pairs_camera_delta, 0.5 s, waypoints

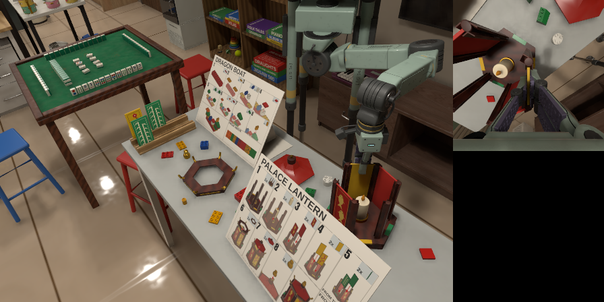R 392 48 997, 12 75 65, 14 -66 74, 3. Base. Camera 891, -11 -75 -65

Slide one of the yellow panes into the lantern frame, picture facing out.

position x=+0 y=+1 z=+1 grip=+15 | base forward=+0 left=+0 turn_left=+0.0
